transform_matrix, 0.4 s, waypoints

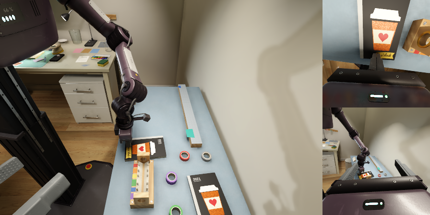R 363 -320 414, 27 96 -7, 92 -24 32, 110. L 349 29 36, 1 -2 -100, 28 -96 2, 0. Base. Camera 547 -402 628, -10 77 -63, 99 16 3
right matrix: -0.287 0.919 0.272 0.363 0.148 -0.238 0.960 -0.320 0.947 0.315 -0.068 0.414; gripper: 0.110
left matrix: 0.960 0.280 0.007 0.349 0.280 -0.960 -0.019 0.029 0.002 0.021 -1.000 0.036; gripper: 0.000
base: 0.000 0.000 0.000

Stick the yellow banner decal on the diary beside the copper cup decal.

right matrix: -0.287 0.919 0.271 0.363 0.149 -0.237 0.960 -0.319 0.946 0.316 -0.069 0.414
left matrix: 0.960 0.279 0.006 0.349 0.279 -0.960 -0.009 0.030 0.003 0.010 -1.000 0.034
